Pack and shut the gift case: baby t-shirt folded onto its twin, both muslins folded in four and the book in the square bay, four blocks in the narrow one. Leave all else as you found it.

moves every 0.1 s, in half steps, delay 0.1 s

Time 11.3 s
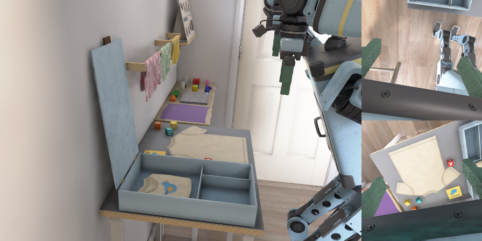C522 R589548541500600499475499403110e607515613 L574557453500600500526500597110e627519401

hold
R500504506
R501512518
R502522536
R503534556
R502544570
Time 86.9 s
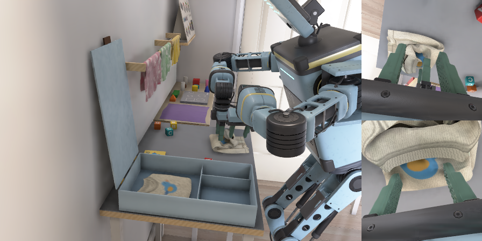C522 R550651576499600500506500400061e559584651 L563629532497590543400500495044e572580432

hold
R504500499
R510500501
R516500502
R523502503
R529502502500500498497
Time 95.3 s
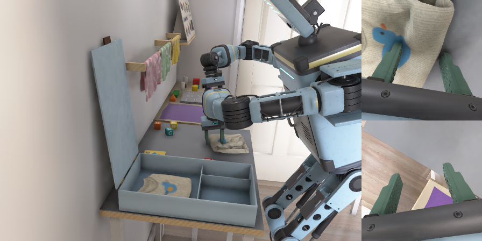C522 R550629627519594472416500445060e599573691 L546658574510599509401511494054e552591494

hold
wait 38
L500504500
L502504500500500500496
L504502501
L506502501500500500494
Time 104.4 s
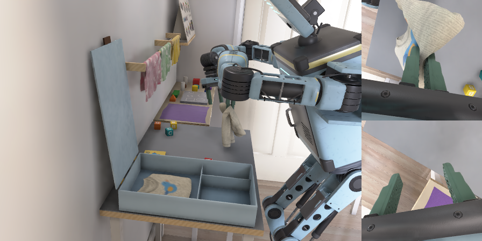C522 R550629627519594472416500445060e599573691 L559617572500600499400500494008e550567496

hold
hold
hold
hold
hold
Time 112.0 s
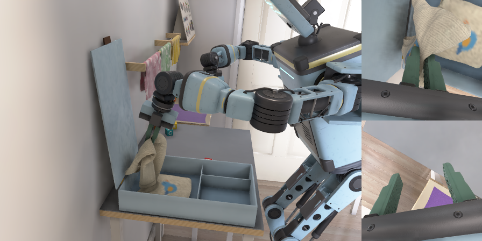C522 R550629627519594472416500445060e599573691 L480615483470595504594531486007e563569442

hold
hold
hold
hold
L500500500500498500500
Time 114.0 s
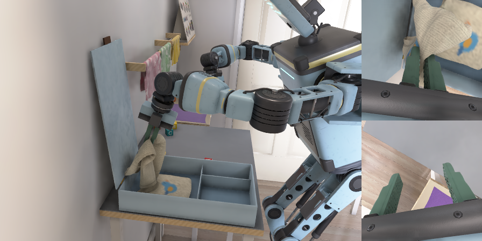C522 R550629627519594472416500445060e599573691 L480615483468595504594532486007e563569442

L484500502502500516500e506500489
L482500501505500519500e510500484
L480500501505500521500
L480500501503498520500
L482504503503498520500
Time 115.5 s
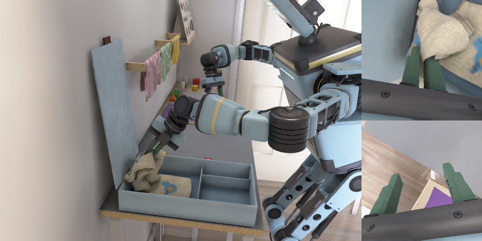C522 R550629627519594472416500445060e599573691 L481626483442581508580559489007e573577431

L532524495
L532522497
L532522495
L532524495e516500485
L530522496
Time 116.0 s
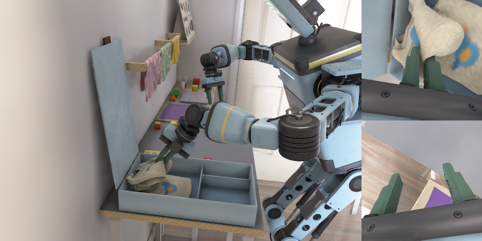C522 R550629627519594472416500445060e599573691 L490633481442581508580559489007e579580425

L528520496
L522516497
L514510498
hold
hold
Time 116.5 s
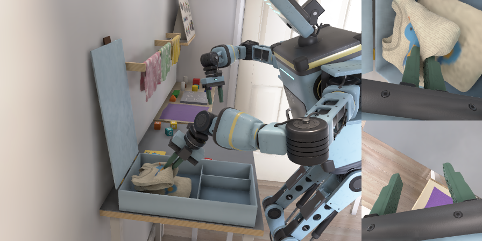C522 R550629627519594472416500445060e599573691 L496637481442581508580559489007e582581423

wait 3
L500500500
hold
hold
L504502499
L506504499
L512508498
L518512497
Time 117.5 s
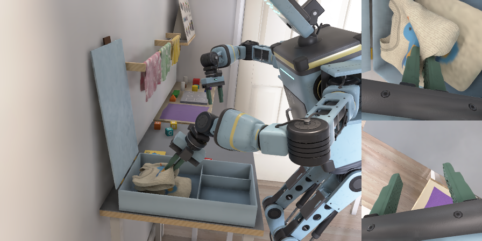C522 R550629627519594472416500445060e599573691 L498638480442581508580559489007e583581422

L520514497
L520516497
L520516497
L520514497
L520514499500502500500
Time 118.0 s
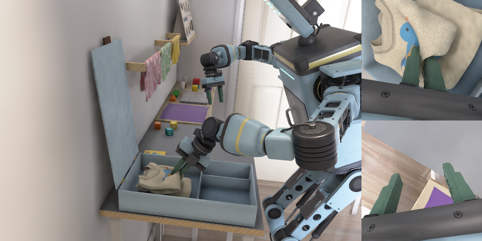C522 R550629627519594472416500445060e599573691 L503642480442581508580559489007e587583420

L520516497
L514516496
L506518499
L498520500
L490520501
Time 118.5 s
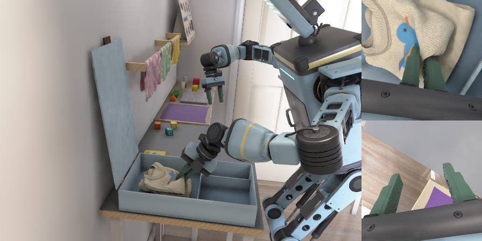C522 R550629627519594472416500445060e599573691 L506647479442581509580559488007e588585419

L484516502
L482512503
L484508502e487498508
L490506501
L494504501
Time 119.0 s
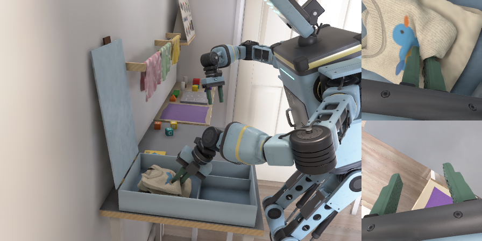C522 R550629627519594472416500445060e599573691 L502650480442581509580559488007e586585421

hold
hold
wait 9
L500500498
L502496498500498500511
L502494498
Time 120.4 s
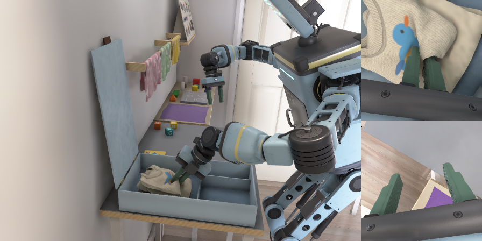C522 R550629627519594472416500445060e599573691 L502649480442581509580559489012e585585421

L500494500498500500515
L500496500
L500496502
hold
L500498500
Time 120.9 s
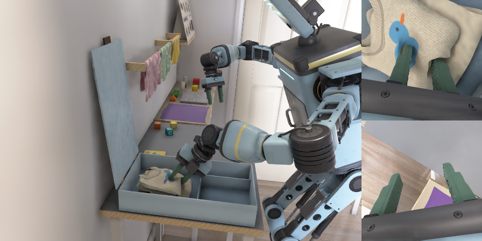C522 R550629627519594472416500445060e599573691 L502648480442581508580559488027e585585421

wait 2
L504498499500500500503
L512494498502500500506
L522490497
L530486496500500498503
L532480495
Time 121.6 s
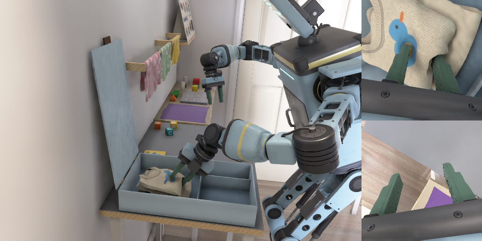C522 R550629627519594472416500445060e599573691 L505646479442581509580559489036e589584419

L532478497
L530476496502498498500
L528474496501500496503
L526472496499500494500
L524470498499500494500
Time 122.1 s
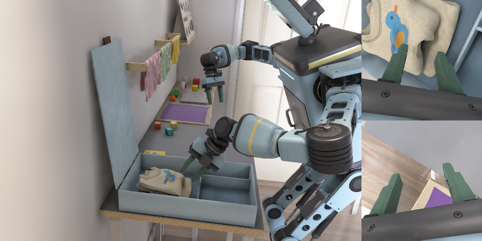C522 R550629627519594472416500445060e599573691 L513641478443582508581557489039e593581416

L522468499499500490500e503476495
L518466501498500486500
L514464502498500484500
L514464502497500482500
L514464500498500484500
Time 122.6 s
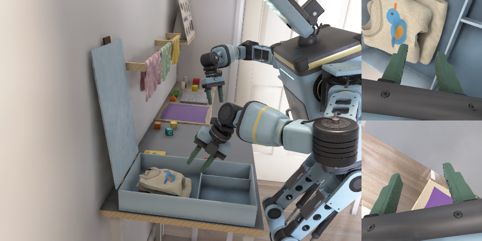C522 R550629627519594472416500445060e599573691 L520630478454588507588547488039e593575415

L512466500498500486500
L508476501498500488500
L504486501499500492500
L502494500
hold
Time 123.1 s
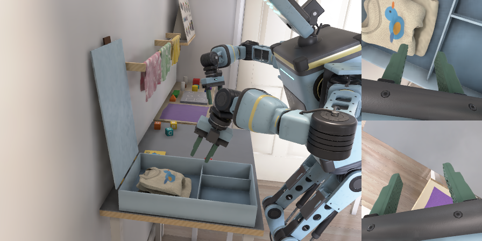C522 R550629627519594472416500445060e599573691 L522624478463593505592537487039e591573416

hold
hold
L492506501500500498505
L480510503499500494519
L461518508499500490500
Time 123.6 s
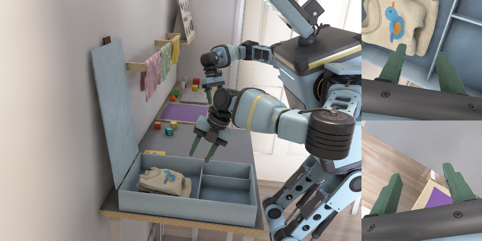C522 R550629627519594472416500445060e599573691 L520625478465594505593535487057e589573417

L447526508498500486515
L439530509498500484500
L437530509498500484514e441502549
L439532509497500482500
L441536509498500484503
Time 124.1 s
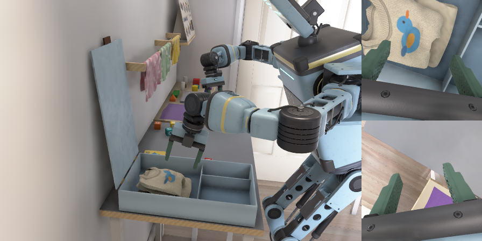C522 R550629627519594472416500445060e599573691 L503632481480598503597520486086e573575430

L451546507498500484500
L458548506498500484500
L472538504498500488500
L482524503499500494500
L492510499
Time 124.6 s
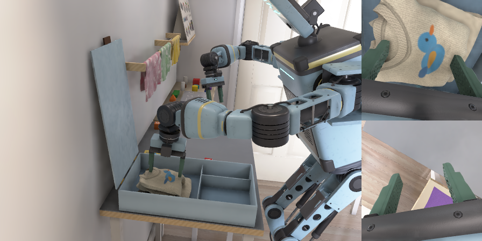C522 R550629627519594472416500445060e599573691 L494642482492600502599508486089e564579441

hold
hold
hold
L500502500
L500506500
L500510500500500498500
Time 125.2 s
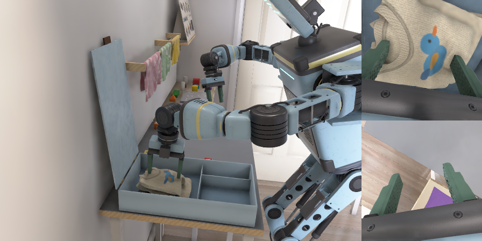C522 R550629627519594472416500445060e599573691 L493643482492600502599508486089e563580443

L498510500
L498510500
L500512500
L500512500498500500500
L500512500
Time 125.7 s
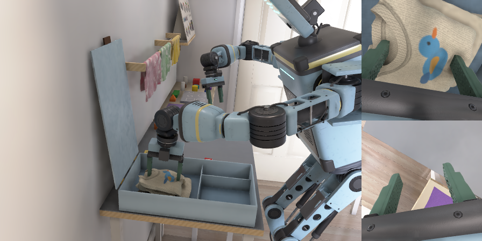C522 R550629627519594472416500445060e599573691 L493646482493600501599507486089e563581444

L500512500
L500512498
L500512498
L500512500
L500514500
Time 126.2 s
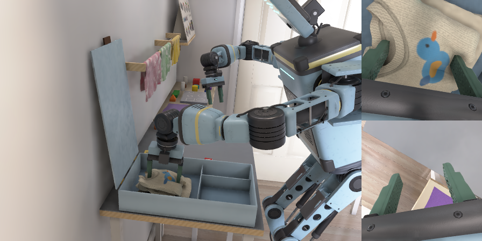C522 R550629627519594472416500445060e599573691 L493649482493600501599507486088e563582445

L500500500
hold
hold
hold
hold
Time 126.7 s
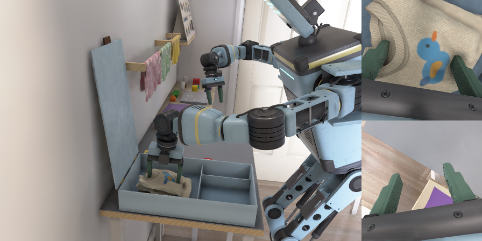C522 R550629627519594472416500445060e599573691 L493649482494600501599507486089e563582445

hold
L502490498
L502478498
L504460499
L512448502500502502494
L523444505501512506500
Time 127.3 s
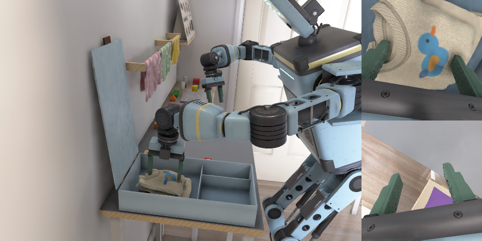C522 R550629627519594472416500445060e599573691 L494643482493600501599507486088e563580443

L535450505499522506495
L542454508497528509500
L544454510497528509494
L544456510499526506500
L540460508499524506500
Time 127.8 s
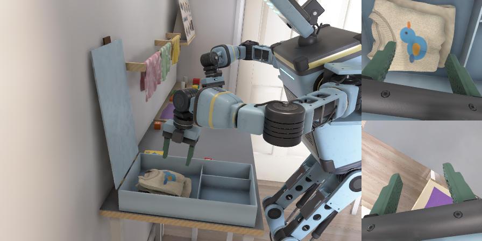C522 R550629627519594472416500445060e599573691 L506628484485599502591514462071e571573432

L531470505499520504500
L519480503498512502500
L509492503500506502500
L502500502500502500497
L500502500500500500497
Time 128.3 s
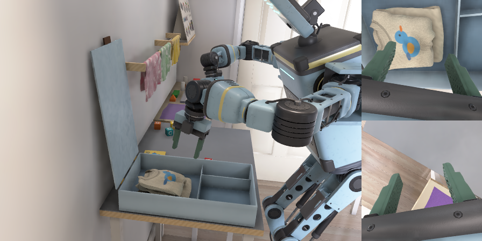C522 R550629627519594472416500445060e599573691 L511623485482598502586517452071e574572429

hold
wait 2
R500500498500502500500 L500498502500504498500
R497498494498506500500 L503496504500510498500
R495496491498512502500 L503492508498520498500
R494494489498518502500 L505490509497528496500
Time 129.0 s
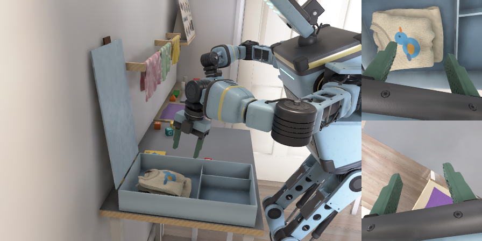C522 R549628626517594470415499448060e599573691 L511623486483599503584516448068e574571429

R494492487496518501500 L506488513497532496500
R492492485496520501500 L506488513497534496500e493488507
R492494485498520502500 L506488511497534494500
R492494485496520503500 L506488511497532494500
R492492485496520503500 L508488511495534497500
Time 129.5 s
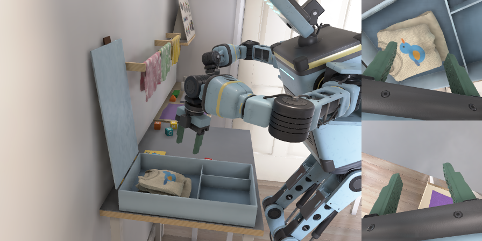C522 R548626622510593466407497465060e600573691 L513620489489599504564511424068e572569431

R492492487496520503500 L506488511495534497500
R492492487498520502500 L506488511497534496500
R492494487498520502500 L508488511497532496500
R492494485496520503500 L508488511497532496500
R492494487496520501500 L506488513497534494500
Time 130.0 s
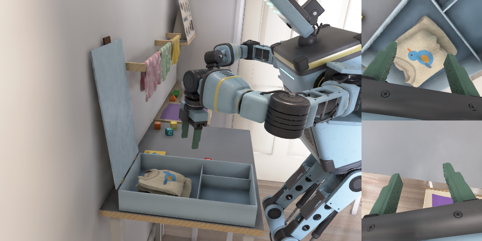C522 R545624618501592462402494484060e601573692 L515616492493600504537506407068e570568433

R492492487496520501500 L506488513495534495500
R492492485496520503500 L506488511495534497500
R492492485496520503500 L505488509497534496500
R492492487498520502500 L505488509497532496500
R492492485498520502500 L506490511497532496500
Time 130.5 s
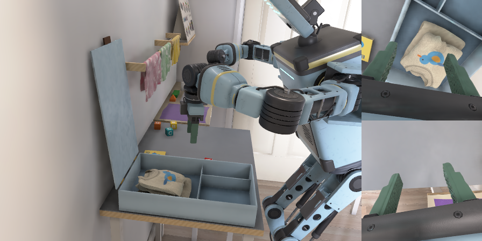C522 R543622614492591460400492503060e601573692 L516613495498600502505502400068e567566437

R490492485496518503500 L506492513497534496500e492488511
R489494483494510503500 L504494512500534500500
R489494481495502505500 L500494512505532505500
R489492479497500507500e489494496 L498494514507532509500
R487492480495500507500e491492497 L498498514507532509500
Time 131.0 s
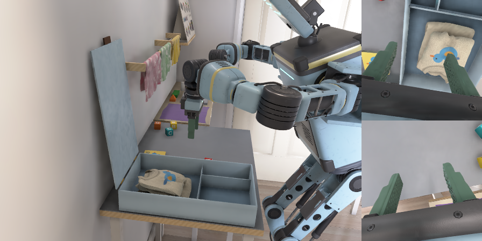C522 R540621610485589458401490514060e599573691 L517611498498600502476501403068e567565438

R487492480495500505500 L498498514509530509500
R487494480495498505500 L500500516509530509500
R487492478495498507500 L498496514507532509500
R487494480495500507500 L498498514507532509500
R487492480495500505500 L498498514507532509500
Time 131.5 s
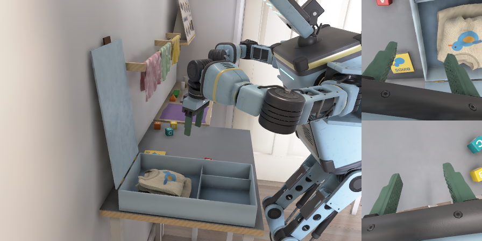C522 R536618604480586453402484514060e595572689 L517610503491599512445505417068e568567435

R487492480497498505500 L500498514507532509500
R487492480497498507500 L500498516509532509500
R487492480495500507500 L500498516509532509500
R489492479495500505500 L500496516507532509500
R487494478495498505500 L500496516507532509500
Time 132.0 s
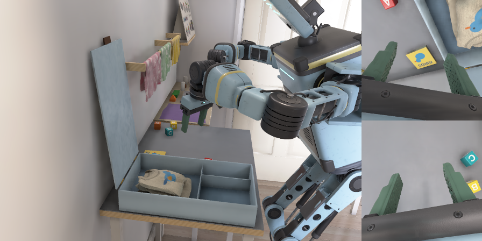C522 R533616599476583450403480514060e592573688 L517610507488597522423505436068e569569434

R487494480495498507500 L500498514507532509500
R487492480495500507500 L500500514507532509500
R487492478495500505500 L498498514509532509500
R485492478495498507500 L498498514509530509500e504502497
R484492476498498510500 L494498515508526515500
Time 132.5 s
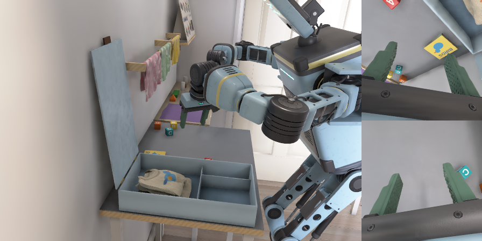C522 R529614592472579445404475514060e588573685 L517609511488593534406501466068e570571433

R484492476498500510500 L490496514509522519500
R489496483499500506500 L493500507506512513500
hold
hold
hold
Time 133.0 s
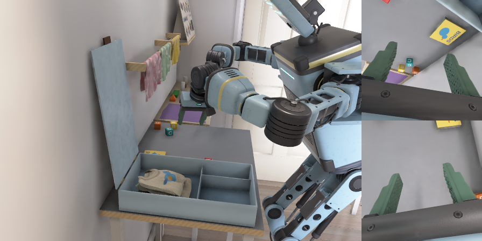C522 R526613588467576444406469513060e585573683 L515608513483590540403492478068e571572432

hold
R492496487499498506500 L493500505505508509500
R482492476498498512500 L485498510511518521497
R477490471498498514500 L484498513512520525500
R479490469498498514500 L484498515512520527497
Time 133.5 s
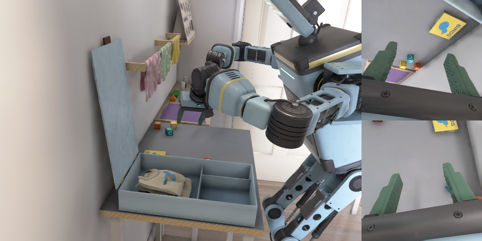C522 R523611585463574443408464513060e583574681 L513608515478586546403483486065e573575430

R479490471498500514500 L484496515512520527500
R480490473496498515500 L486496512512520525500
R478488473496498515500 L486496512512520525500
R477488471498498514500 L486498514512522525497
R479488471498498514500 L486498514512522525500
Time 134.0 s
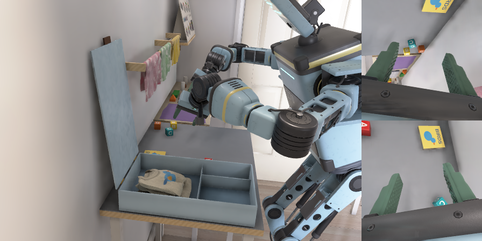C522 R518608577455567441413452512060e577576677 L509607519469574560408460501061e576580428

R480490473498498514500e481500483 L484496513512520525500
R479490479498500516500e486500488 L483494511510516527500
R479490483501500520500 L485494508510512527500
R480490491502500526500 L483490507507508531500
R479490495503500532500 L481492505505504534500
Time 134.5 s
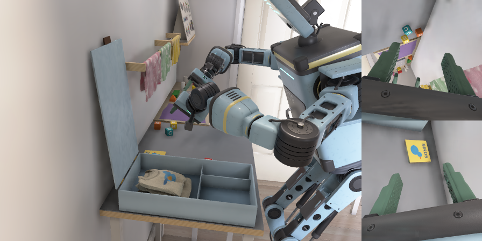C522 R512606571446560440421440511060e574576674 L505606522464560572420441510061e578585427

R480490501505500534500 L482490503505500534500
R482488501505500534500 L482490503505500534500
R482488501503500534500 L480490501505500534500e509508495
R482488501503500534500 L480488501505500534500
R480488503505500536500 L482488503505500534500
